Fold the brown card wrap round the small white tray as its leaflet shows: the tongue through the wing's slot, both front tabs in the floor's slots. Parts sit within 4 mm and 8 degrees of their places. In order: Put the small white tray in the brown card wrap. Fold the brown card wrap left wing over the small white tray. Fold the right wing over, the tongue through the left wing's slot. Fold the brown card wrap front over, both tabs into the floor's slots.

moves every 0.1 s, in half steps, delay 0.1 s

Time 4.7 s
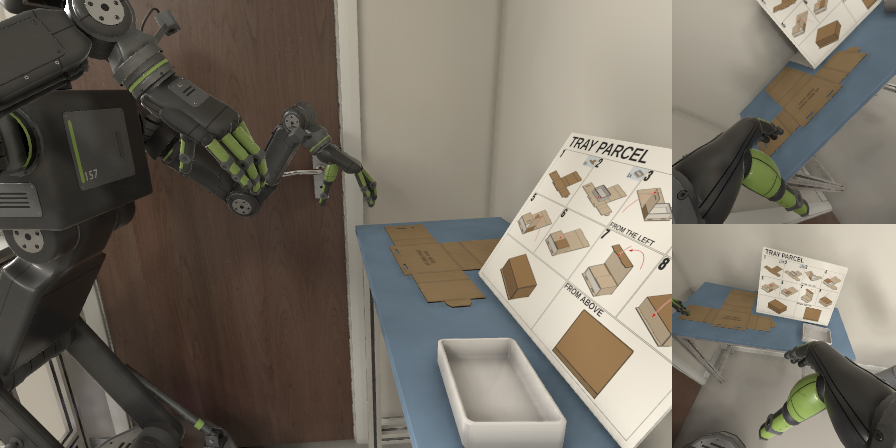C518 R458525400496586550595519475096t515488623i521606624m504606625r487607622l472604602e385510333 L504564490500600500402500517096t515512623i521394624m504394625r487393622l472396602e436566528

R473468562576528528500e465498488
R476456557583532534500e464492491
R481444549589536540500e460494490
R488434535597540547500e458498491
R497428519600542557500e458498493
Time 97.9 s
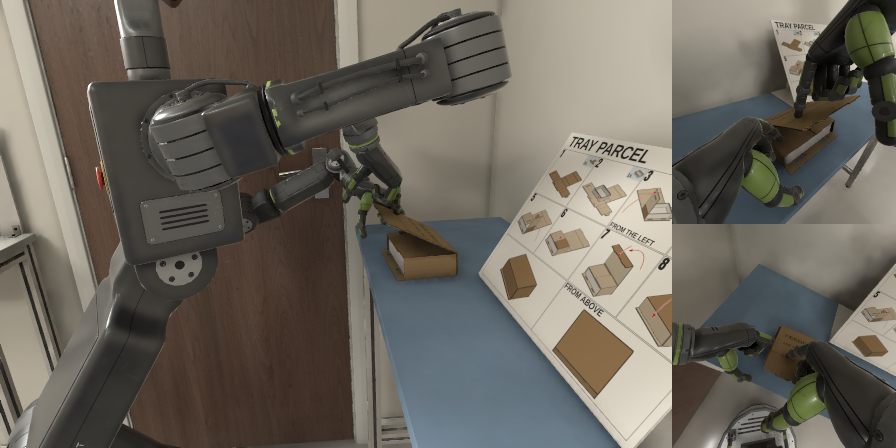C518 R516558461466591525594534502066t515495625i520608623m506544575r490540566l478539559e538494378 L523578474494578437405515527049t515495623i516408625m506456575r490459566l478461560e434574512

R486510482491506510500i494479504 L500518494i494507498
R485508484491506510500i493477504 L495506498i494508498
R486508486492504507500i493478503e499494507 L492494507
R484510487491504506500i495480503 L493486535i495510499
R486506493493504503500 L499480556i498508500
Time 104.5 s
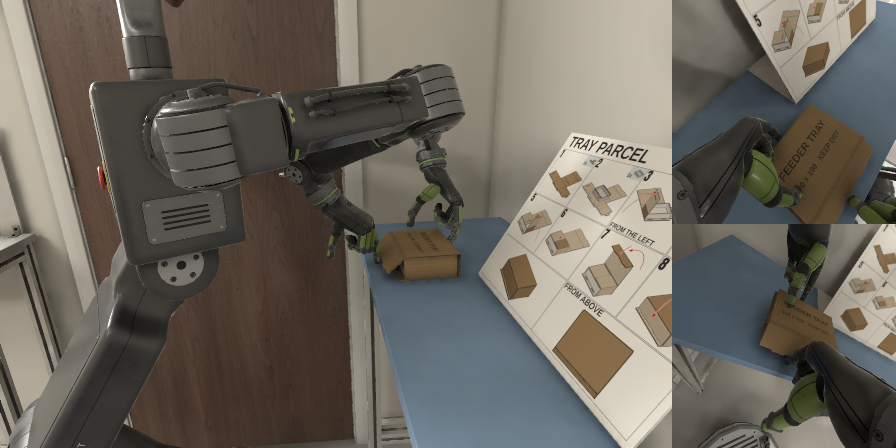C518 R508585456494599510598508482060t515495625i514595627m506544575r490540566l478539559e533505407 L547575461453586481417463541049t515495623i514406623m506456575r490459566l478461560e479514503

R520490501i502509498 Li501509501
R518490501i502510497 Li502510501
R516492502i501511497 Li502511501
Ri501511497 Li502512501
Li502512501
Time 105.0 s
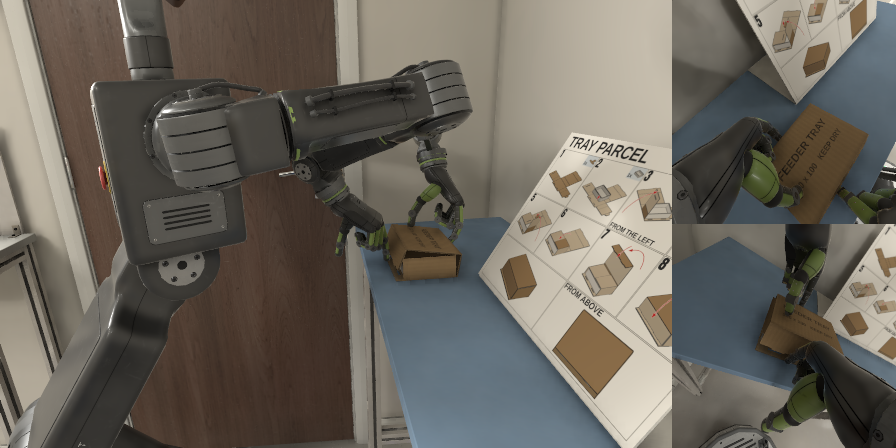C518 R511584456494599510598508482062t515495625i515600626m506544575r490540566l478539559e534504404 L547575461453586481417463541049t515495623i515408623m506456575r490459566l478461560e479514503

Ri501508497 Li502512501
Ri501506498
hold
Ri500505498
R505494502501502502500 L493500499499500498500
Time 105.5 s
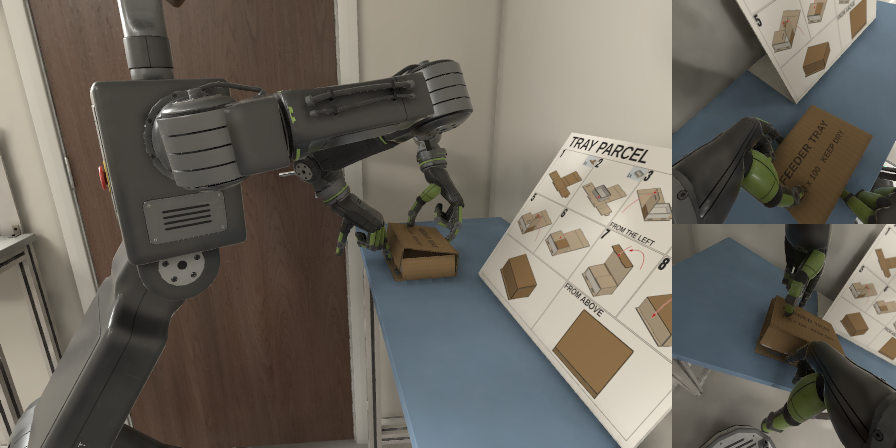C518 R511584456494599510598508482063t515495625i516601625m506544575r490540566l478539559e534504404 L547575461453586481417463541046t515496623i515412624m506456575r490459566l478461560e479514503

R510492504501504504500i500504497 L491502499496500491500
R513492506503502507500 L491502499495500487500t499500500i501506500
R510490503503500512500i501508496 L489502500495498487500
R508488499503498514500i501510496 L488504498495496487500
R510486498503498514500i501510497 L488508496495496487500t498501501i502506501e480498532
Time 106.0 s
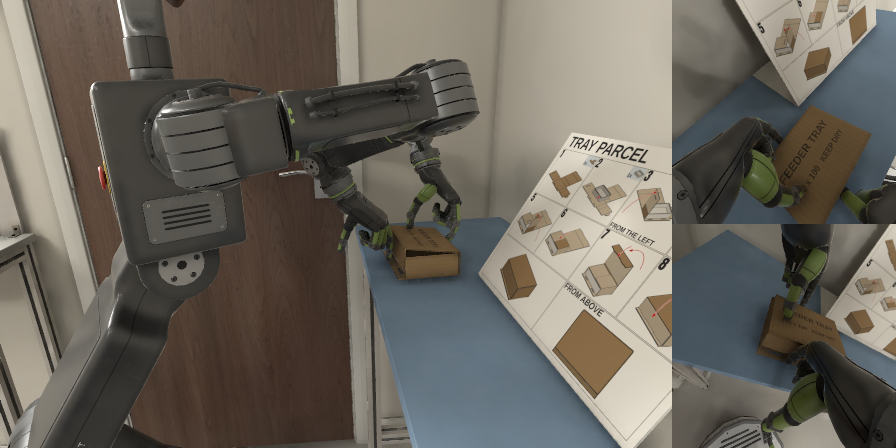C518 R512583457485598512597517481061t515495625i515598624m506544575r490540566l478539559e536505399 L547575462462590478412473540046t515495623i514411624m506456575r490459566l478461560e475513510

R509488501504500509500 L487510494493496488500i502507501
R509488501502500506500 L487510494494498490500t499502500
R509490501501498504500i502510498 L488508496496498491500t499503500
R512492502 Li502509500
R513494501 L490506496497502499500t499502500
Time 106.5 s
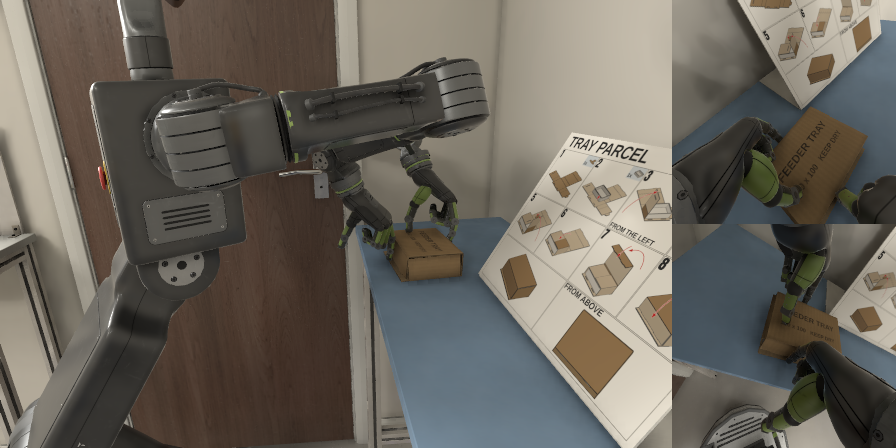C518 R513582457478597514595524481062t515495625i514599625m506544575r490540566l478539559e537505395 L546576462470592474409481537047t514495623i514409624m506456575r490459566l478461560e471512515

R513494501 Li503510500
Ri503511498 Lt499503499i503511500
Lt498502499
R510494503 Li503513501
Ri503511497
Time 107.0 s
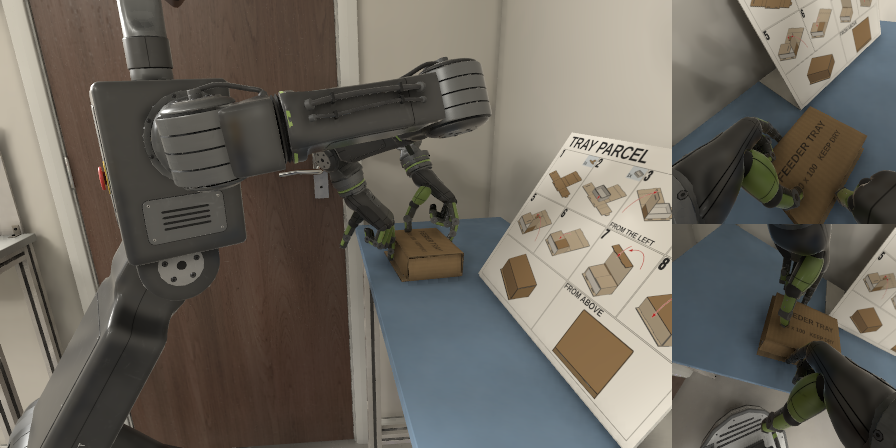C518 R514582457478597514595524481061t515495625i514598626m506544575r490540566l478539559e538505394 L546576461470592473409481537050t515497622i514409624m506456575r490459566l478461560e471513515

Li503513501
R506496500500498494500i503511497
R505496496497496488500i503511497 Li503514500
R504496494498494484500e492486518 Lt498499500
R506496498498498484500 Lt498498501i502514500
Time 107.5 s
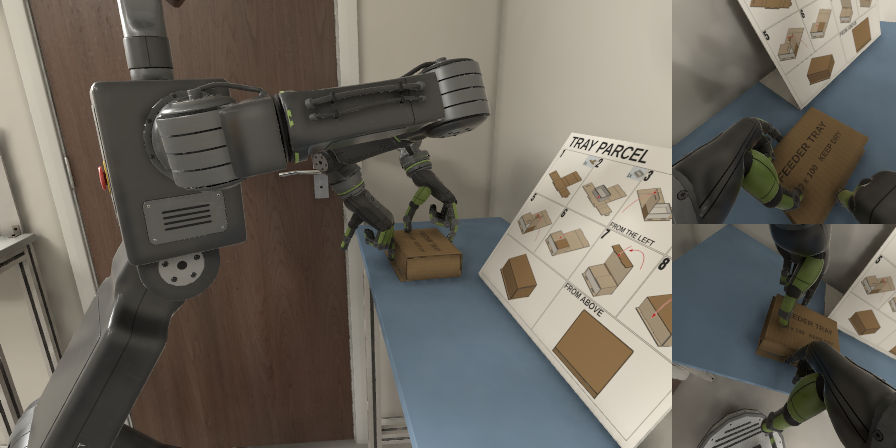C518 R514583456485598512597517484061t515495625i517597626m506544575r490540566l478539559e537504396 L546576461470592473409482537050t514497622i516409624m506456575r490459566l478461560e471513515

R507494501499500487500i501513496 Lt498497501
Ri500514495 Lt499496500i502514500
Ri500515495 Lt499495500
Li502515500
hold
Ri500516494
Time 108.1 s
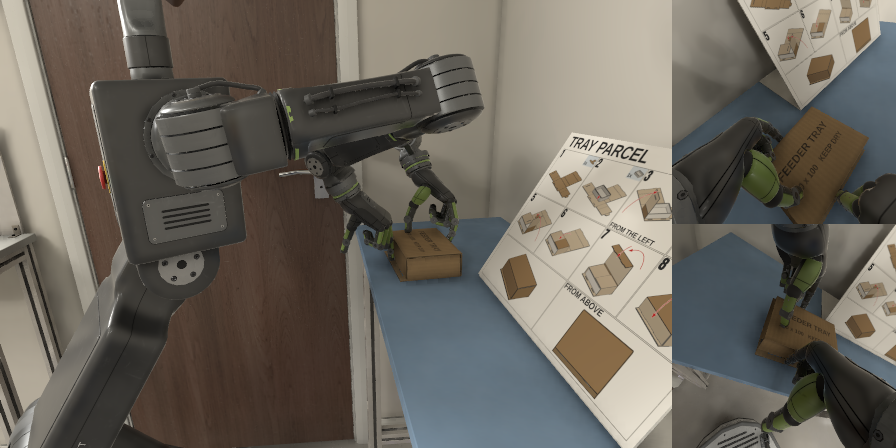C518 R514583456487599511598515484061t515495625i516597626m506544575r490540566l478539559e536503398 L546576461470592473409482537048t515496623i516409624m506456575r490459566l478461560e471513515

R504492500499500498500 L491506495500498500500i501516500
R504492499500500500500i500517494 L491506495500496500500
R502492499i500516494
R499494498i500515493
R499494498i500515493 L492506497499500498500i502517500
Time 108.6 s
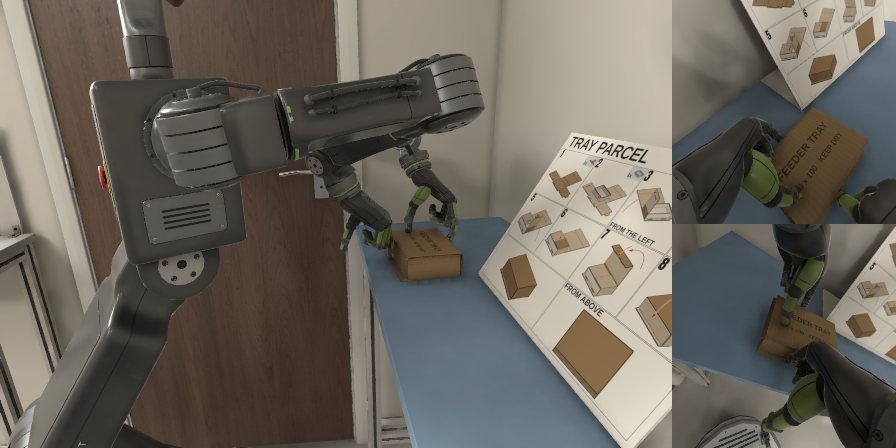C518 R513583456486598511597516484063t515495625i515601625m506544575r490540566l478539559e536503398 L546576461471592473408481535048t514495623i515409624m506456575r490459566l478461560e471512515

R499494498i500513494
R499492498i500511494 Lt499497500
R497494499i501510494 L492506497499500496500
L492506497497498493500i501517499
R498496501 L492508497496498491500i501516499
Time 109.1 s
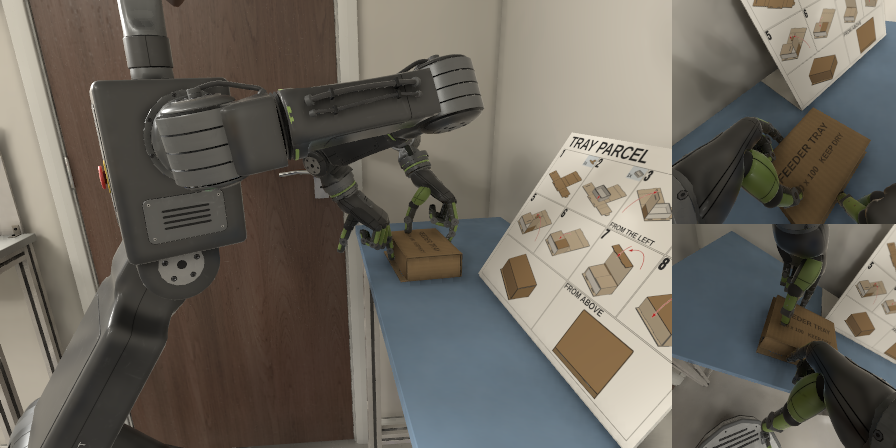C518 R512582456486598511597516484063t515495625i515602623m506544575r490540566l478539559e536503399 L546576461473592472407483534048t514497623i515411624m506456575r490459566l478461560e471512516

R500494500i501510496
Ri501508498
Ri501507499 L491510495497500497500t499495500
Ri500505500 Li501514499
Ri500504500 L492508497
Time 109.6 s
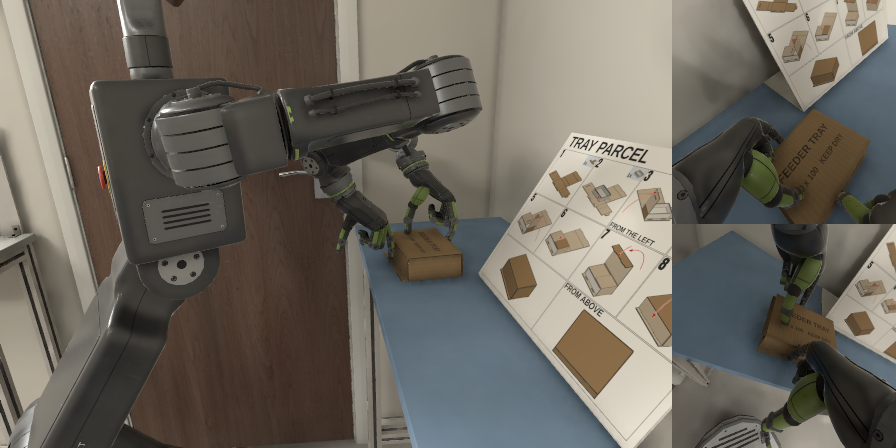C518 R512582456486598511597515484065t515495625i515605623m506544575r490540566l478539559e536503399 L546576461474592471407485533048t514497623i515412624m506456575r490459566l478461560e470512517

R497492497500498500500i500502500 L499506496503502507500t500494500
R489490494500496500500i501502500 L507500497506506519500i502513500
R484486493501496497500i501501500 L517490500506506519500
R483484494 L523482499503504514500t500501500i501503500
R484488498500498500500i500498501 L515484500t501503500i500496500
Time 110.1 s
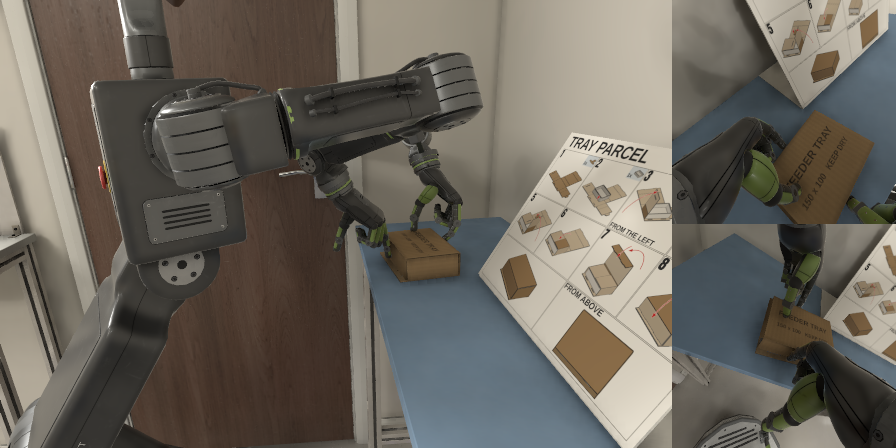C518 R509580454487598511598515486065t515495625i516605624m506544575r490540566l478539559e536502399 L550575461461589476411471536037t514492623i516425624m506456575r490459566l478461560e476513507

Ri499495502 L504492500t501504500i499489500
Li499488500
Ri499496501 Lt499501500
R497496499i500499500 Lt500501500
R496484484503496503500 L490496513501490491500t499500500
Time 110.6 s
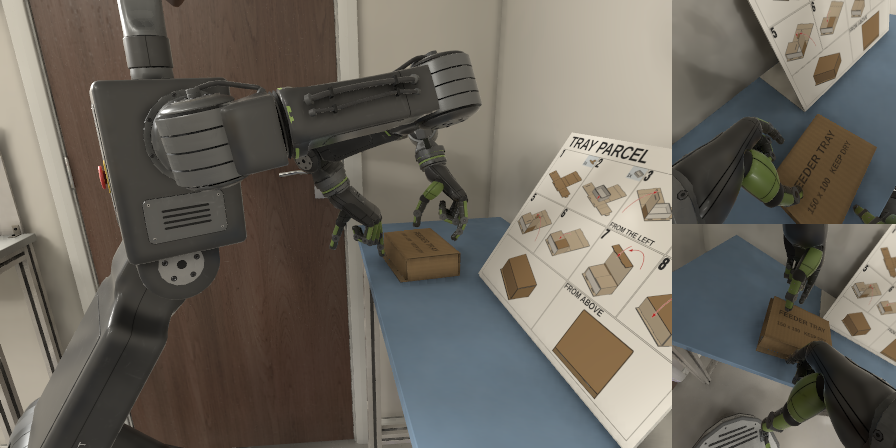C518 R508579454486598511598515487060t515495625i515596626m506544575r490540566l478539559e536502399 L551574462462589476411471535047t514496624i515411624m506456575r490459566l478461560e477513506

R496466469509490505500 L481494529503478480500t500501500
R499462460512486504500 L476494542503472475500t501500500e450466574
R502466456512484504500 L472498548503470480500e451460561
R514474449513484501500 L464504555506468489500
R528480446517484500500e505494377 L454510562511468496500
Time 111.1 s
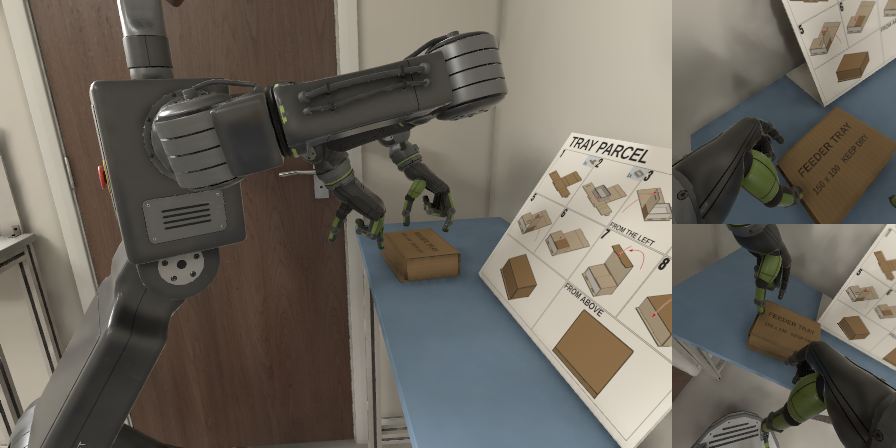C518 R509571444481596519598519501060t515495625i515595627m506544575r490540566l478539559e539498379 L545574473483595472402485511047t515496624i515411624m506456575r490459566l478461560e464503523

R537486448515486500500 L453512543510478498500
R540490456513490499500 L456510513
R533500469507494497500 L461510499
R519510484 L464508497
R509514496 L471504492
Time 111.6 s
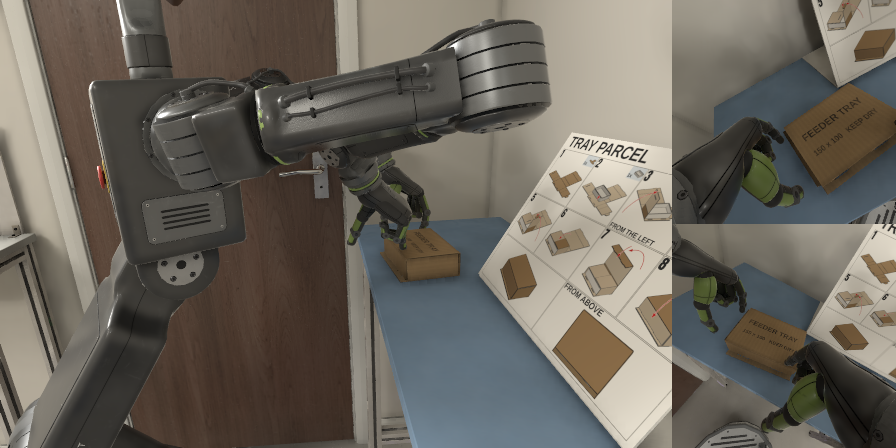C518 R518571434480594527598518511060t515495625i515595627m506544575r490540566l478539559e537500354 L534578478486596475401486501047t515496624i515411624m506456575r490459566l478461560e457497528

R503512501 L478502487e500488496
R498506501 L487502484e507490491
Ri500506498 L496500484e508498493
R497504499499500503500i500506498 L500498489
Ri500507498 L500498489500500500500
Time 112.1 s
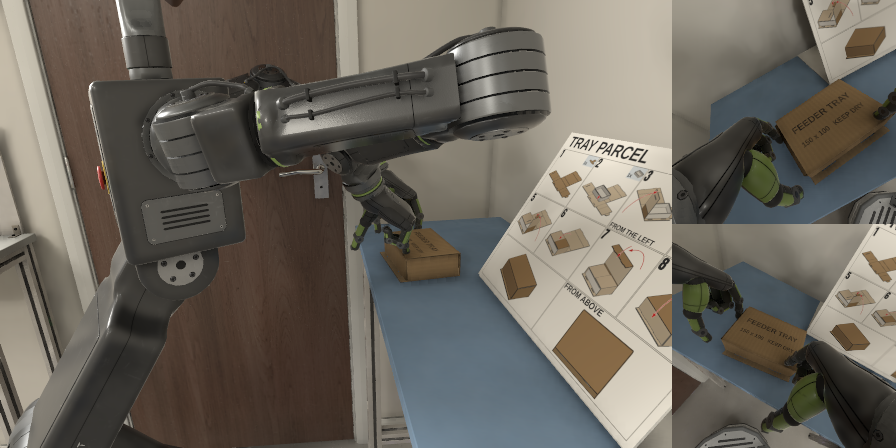C518 R519572435481594527598517511060t515495625i515595627m506544575r490540566l478539559e537501354 L531578475486596475401486500048t515496624i514411624m506456575r490459566l478461560e458495527

Ri500507497
Ri500508496 Li502500501
Ri501509496
Ri501510495
hold
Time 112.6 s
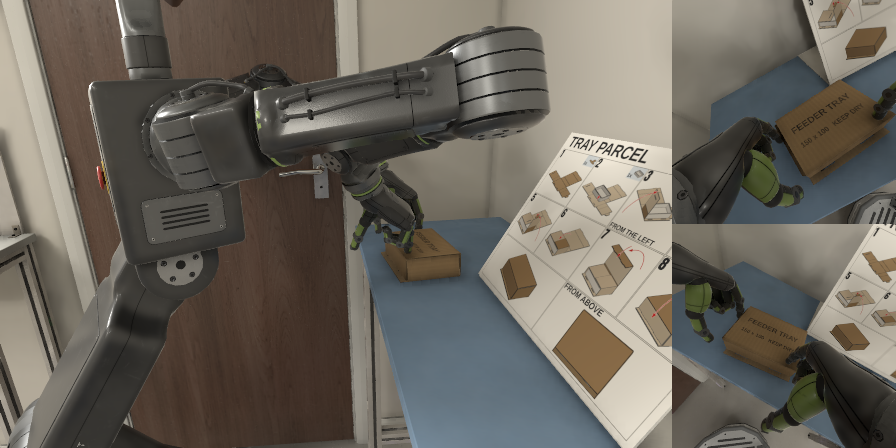C518 R519572435481594527598517511063t515495625i515600624m506544575r490540566l478539559e537501354 L532578475487596475401486500048t515496624i514410624m506456575r490459566l478461560e458495527

R498502501i500507498 Li503502501
R498498501i500504500
Ri500502501 Li503502500
R497496499i500498502
Ri500496502
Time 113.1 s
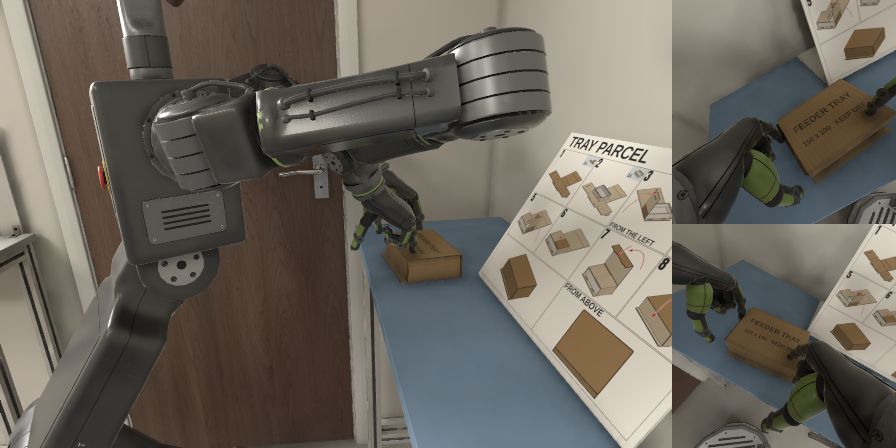C518 R519572434480594527598518510065t515495625i515606623m506544575r490540566l478539559e537501354 L532578474486596475401486500047t515496624i516411624m506456575r490459566l478461560e458495527

Ri500495502 Li500500499
R498496501i500495502 L496498506
R498492501i500495502 L495494515i499500500
R500478496i500496501 L502468516
R502464488i500498500 L510436513i499499501
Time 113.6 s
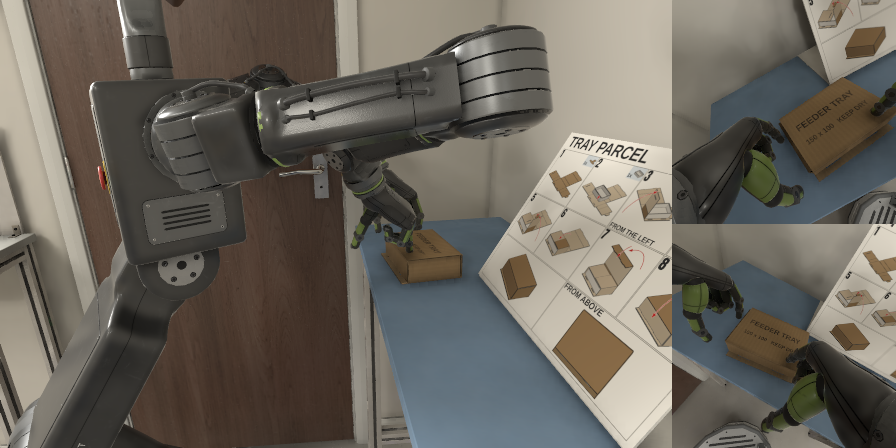C518 R519570434480594527598518510062t515495625i515599626m506544575r490540566l478539559e537500353 L532576476486596475401486500047t516496624i516411624m506456575r490459566l478461560e456494528

R507452480498500501500e483470464 L517418506501502502500
R513442473496500501500e477466458 L523418499500506506500
R521432466491500506500 L532422489500512511500
R526428462489502509500 L536426483501516513500
R517448474491502506500 L524450486500512511500
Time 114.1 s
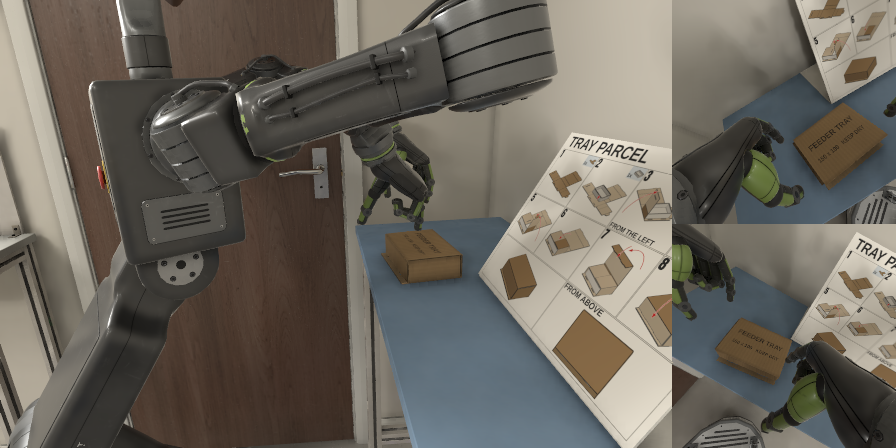C518 R524554426476595522597522508062t515495625i515599625m506544575r490540566l478539559e530492340 L540554476478595477403479508048t515496624i515410625m506456575r490459566l478461560e460490524

L507480495
R498496501
hold
L496498501
hold
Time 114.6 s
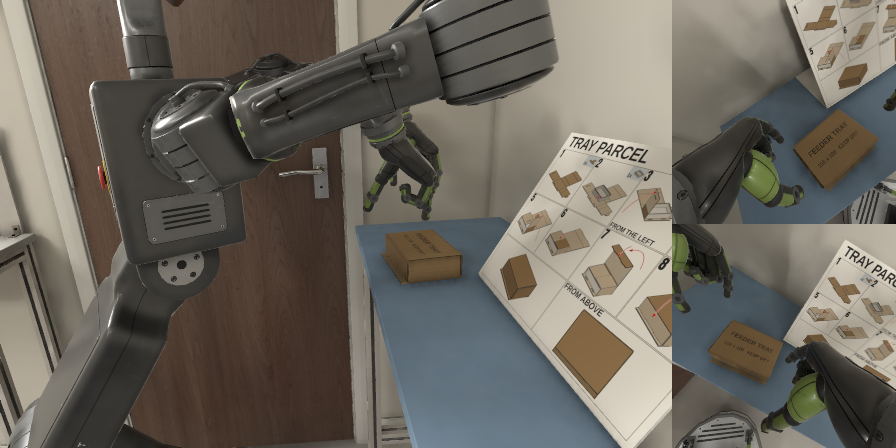C518 R525551425476595520597523508062t515495625i515599625m506544575r490540566l478539559e529492339 L541552475475594477403477510048t515496624i515410625m506456575r490459566l478461560e461490523

hold
hold
hold
hold
hold
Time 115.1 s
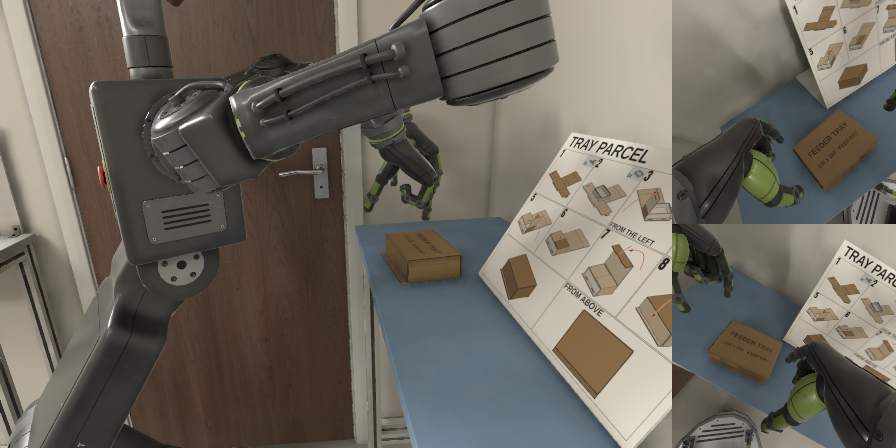C518 R525551425476595520597523508062t515495625i515599625m506544575r490540566l478539559e529492339 L541552475475594477403477510048t515496624i515410625m506456575r490459566l478461560e461490522

hold
hold
hold
hold
hold
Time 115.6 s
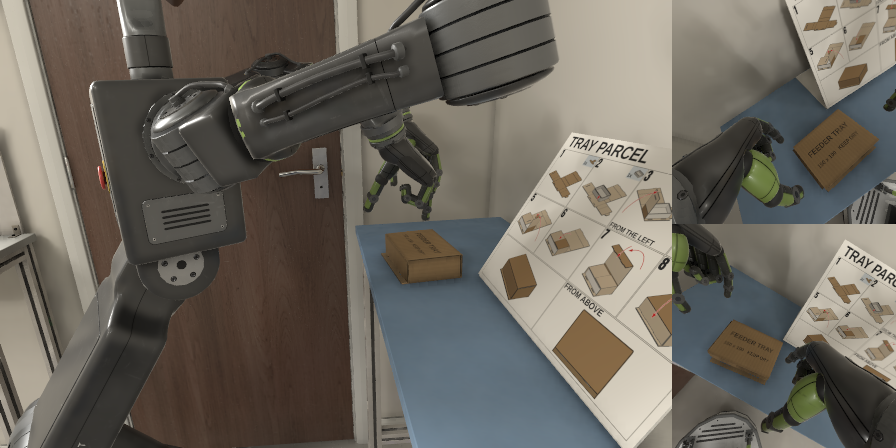C518 R525552425476595520597523508062t515495625i515599625m506544575r490540566l478539559e529492339 L541552475475594477403477510048t515496624i515410625m506456575r490459566l478461560e461490522

done
